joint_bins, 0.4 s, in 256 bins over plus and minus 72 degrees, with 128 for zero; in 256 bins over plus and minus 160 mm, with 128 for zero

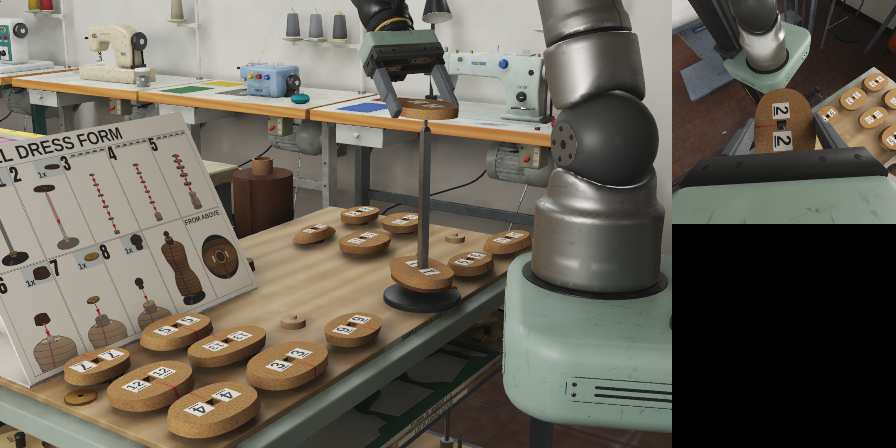R joints 59 20 13 107 2 98 9, 266 -227 303, -41 58 -71, 82 58 0, 80. Torso joints 570. Base. Camera 147 1045 492, 18 -94 -27, -98 -19 -1

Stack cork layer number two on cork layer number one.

131 133 131 131 126 121 129 168 128 128 128 128
